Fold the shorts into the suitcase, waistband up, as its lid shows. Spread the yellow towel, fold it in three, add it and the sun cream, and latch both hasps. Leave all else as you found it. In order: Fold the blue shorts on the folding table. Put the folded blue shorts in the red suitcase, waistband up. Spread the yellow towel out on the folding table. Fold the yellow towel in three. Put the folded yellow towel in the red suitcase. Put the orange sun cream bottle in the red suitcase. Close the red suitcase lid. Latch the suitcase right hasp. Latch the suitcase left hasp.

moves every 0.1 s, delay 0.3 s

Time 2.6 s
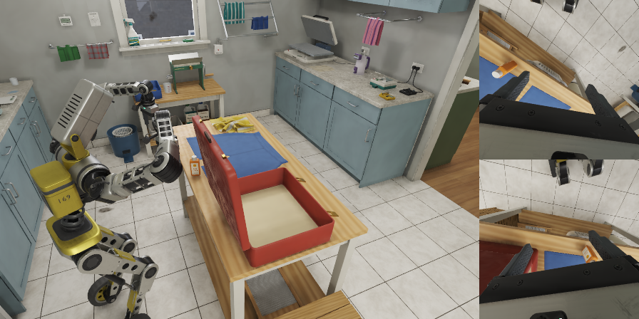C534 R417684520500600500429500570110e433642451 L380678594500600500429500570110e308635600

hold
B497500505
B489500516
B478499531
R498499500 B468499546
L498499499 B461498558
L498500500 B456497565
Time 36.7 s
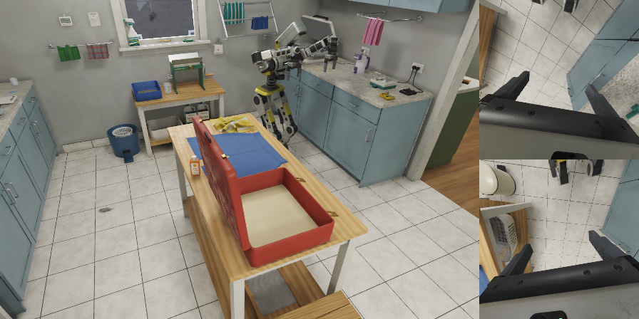C534 R597684803500600500579500562110e525642795 L675679830500600500579500562110e692635895

R501500500 B533499455
B529499460
L501499501 B525499467
B520499473
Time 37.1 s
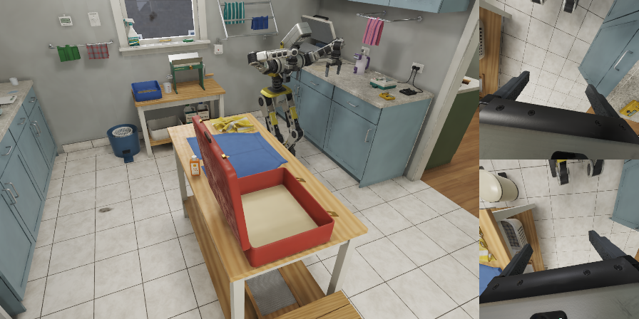C534 R591684788500600500587500549110e519642792 L672679804500600500587500549110e697635871

B515500480
L500500501 B510500486
R501500501 L501500502 B505500493
hold
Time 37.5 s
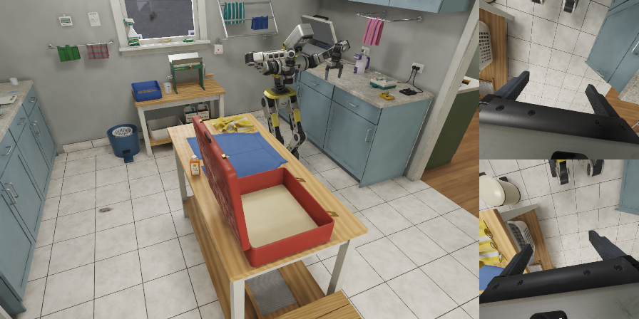C534 R584684778500600500592500539110e514642789 L667679784500600500592500539110e700635846

hold
L500500500
hold
hold
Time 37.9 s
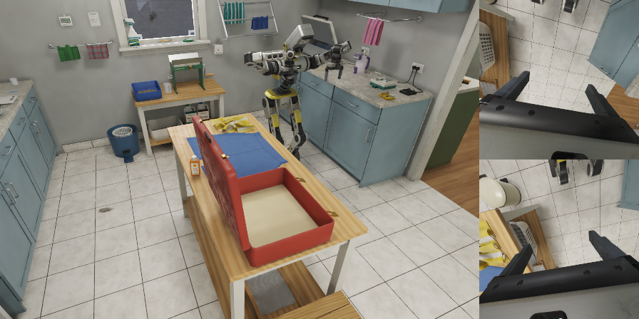C534 R583684777500600500593500537110e514642789 L667679781500600500593500537110e700635844

hold
R497498495497501501500
R495495489493503502500
R493493485491504503500
R491492483490504504500
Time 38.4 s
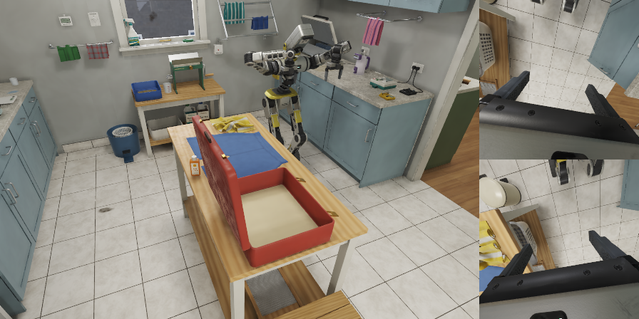C534 R583684776499600498593501537110e514642789 L667679781500600500593500537110e700635844

R490491481488504504500
R490491480487505504500
R489490479486505504500
R489489478486505505500
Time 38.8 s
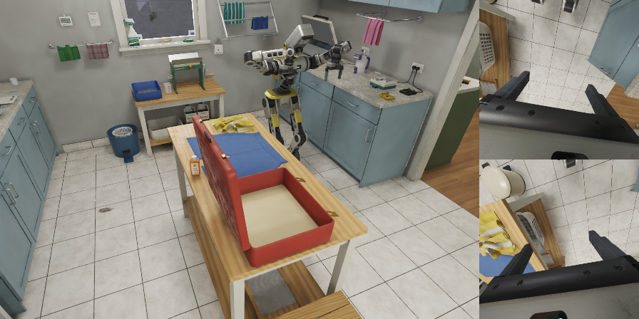C534 R579680769494598483595511530110e513640791 L667679781500600500593500537110e700635844

R488488477486505505500
R488488477485505505500e500493505
R488488477485506505500
R489488478485506505500
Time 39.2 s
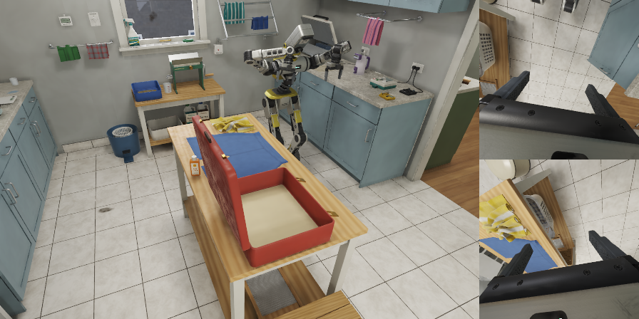C534 R575676759485592463595523519110e513639792 L667679781500600500593500537110e700635844

R489489479486505504500
R489489480487504504500
R490489482488504504500
R491490484489504504500
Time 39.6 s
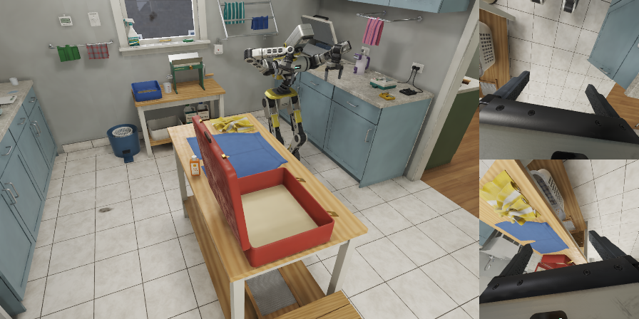C534 R569671749475580446595532504110e513637793 L667679781500600500593500537110e700635844

R492492486490504503500
R494493489492503503500
R497496494
R499499498
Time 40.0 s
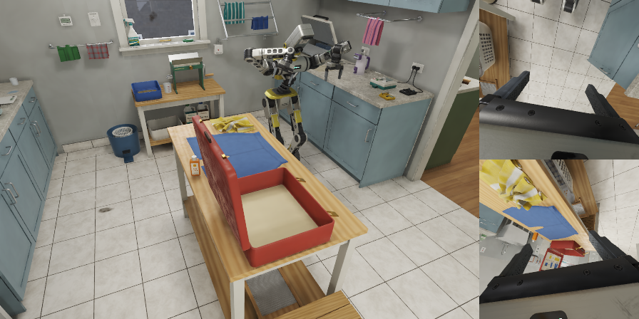C534 R565666742467569435593537493110e513636793 L667679781500600500593500537110e700635844

R500500500499500500500
R500500500
hold
hold
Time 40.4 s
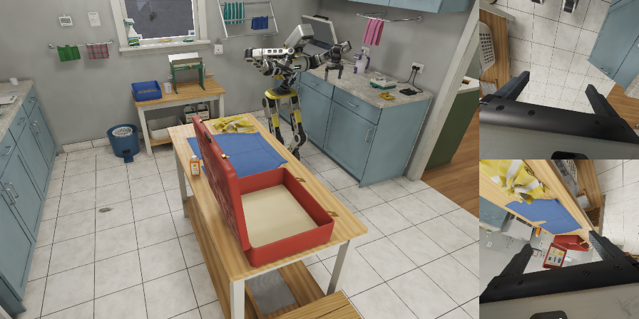C534 R564665740465566433592539490110e514636793 L667679781500600500593500537110e700635844

B504500500
B510500500
B518500500
B526500500
B533500500
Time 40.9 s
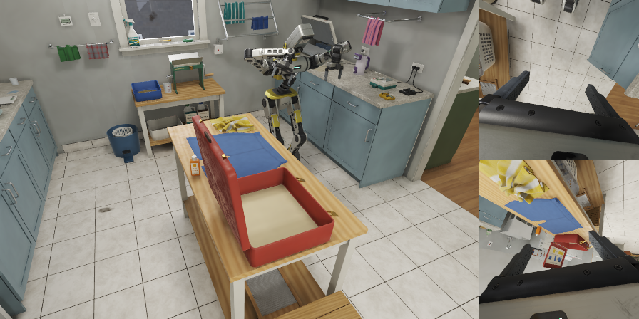C534 R565665739465565432592538490110e514636792 L667678781500600500593500537110e701635843

B539500500
B545500500
B550500501
B555500501
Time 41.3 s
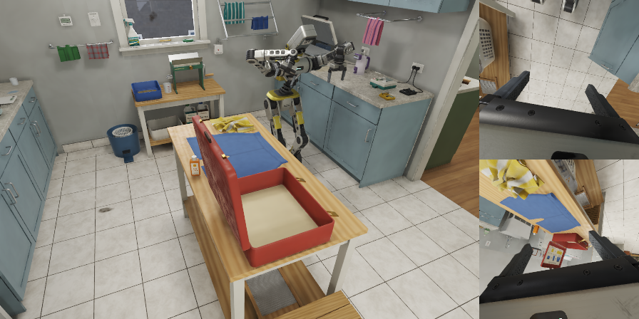C534 R569665728465565432592539490110e519636779 L672679769500600500593500537110e706635830

B560500500
B564500500
B566500500
B568500500
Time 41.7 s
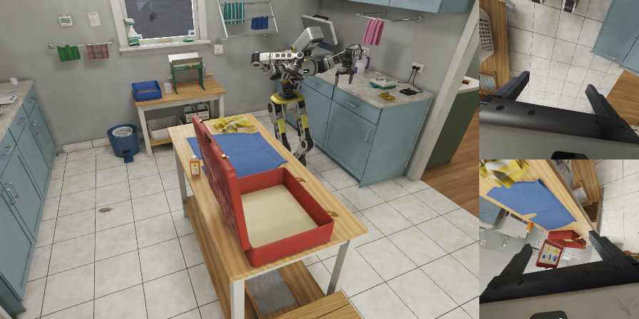C534 R578665706465565432592539490110e529636756 L680679748500600500593500537110e715635807

B569500500
B570500501
B570500501
B569500500
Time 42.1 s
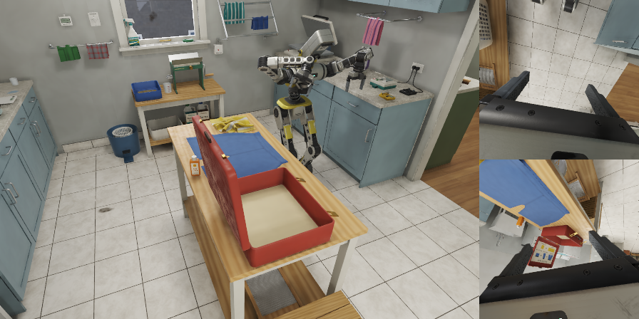C534 R589665678465565432592539490110e540636728 L691679720500600500593500537110e727635779

B567500500
B564500500
B561500500
B557500500
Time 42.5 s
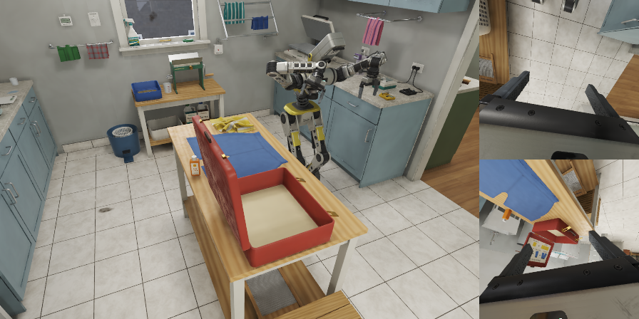C534 R601665649465565433592539490110e552636699 L703679691500600500593500538110e738635751

B552500500
B546500500
B541500501
B535500501
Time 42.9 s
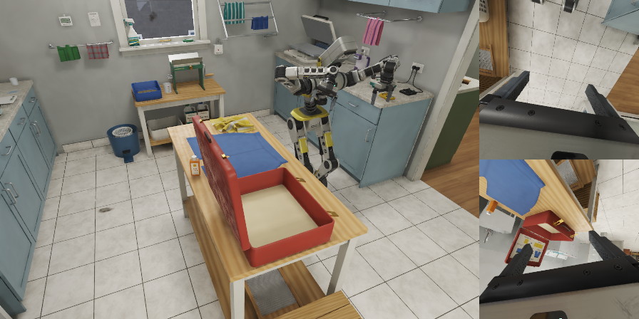C534 R611665625465565433592539490110e561636676 L713679667500600500593500538110e748635727

B528500500
B520500500
B513500500
hold
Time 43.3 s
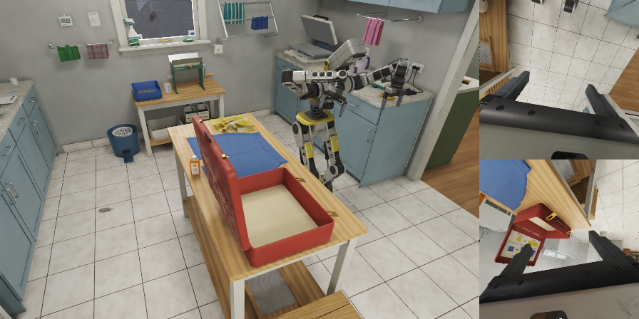C534 R618665608465565433592539490110e567636661 L720679651500600500593500538110e754635713

B502500497
B502500492
B504500485
B507500478
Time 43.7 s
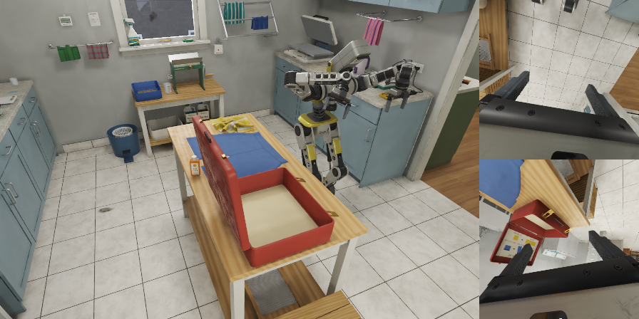C534 R620665604465565433592539490110e568636658 L722679646500600500593500538110e755635709

R499500500 B510500471
B511500465
L499500499 B513500459
B515499453
